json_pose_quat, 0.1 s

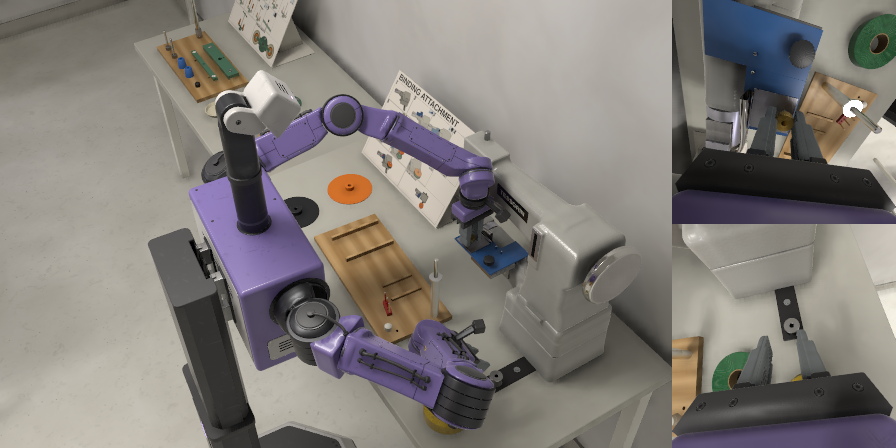R 455 -224 117, 64 3 -77, 4 -100 0, 34. L 590 34 225, 0 0 -100, -99 -14 0, 23. Base. Camera -204 -1096 1627, 26 67 -70, 91 -42 -6
{"right": {"position": [0.455, -0.224, 0.117], "rotation": [0.008, -0.939, -0.020, -0.342], "gripper": 0.034}, "left": {"position": [0.590, 0.034, 0.225], "rotation": [0.001, -0.757, 0.654, 0.001], "gripper": 0.023}, "base": [0.000, 0.000, 0.000]}

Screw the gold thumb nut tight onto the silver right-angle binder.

{"left": {"position": [0.590, 0.035, 0.220], "rotation": [0.000, -0.757, 0.654, 0.000], "gripper": 0.000}}
